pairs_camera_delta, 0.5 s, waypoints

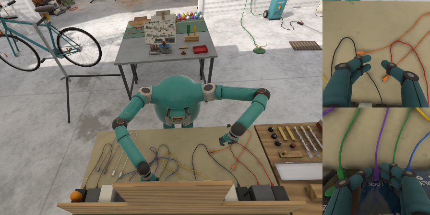R -58 490 1089, 16 71 69, 98 -16 -7, 20, tips 0 -19 146, 12 18 147, -12 18 146. L 431 235 1145, 5 49 87, 100 -1 -5, 22, tips 0 20 145, 12 -19 146, -12 -19 146. Base. Camera 2038, -10 -67 -74

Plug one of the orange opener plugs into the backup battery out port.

R: position x=-36 y=-108 z=+32 rotation rx=+4.5 ry=+0.4 rz=+1.0 grip=-1 thumb thumb_x=+0 thumb_y=+0 thumb_z=+0 index index_x=+0 index_y=+1 index_z=+0 middle middle_x=+0 middle_y=+0 middle_z=+0 | L: position x=+44 y=+90 z=-29 rotation rx=-11.4 ry=+17.2 rz=+26.1 thumb thumb_x=+0 thumb_y=+0 thumb_z=+0 index index_x=+0 index_y=+0 index_z=+0 middle middle_x=+0 middle_y=+0 middle_z=+0
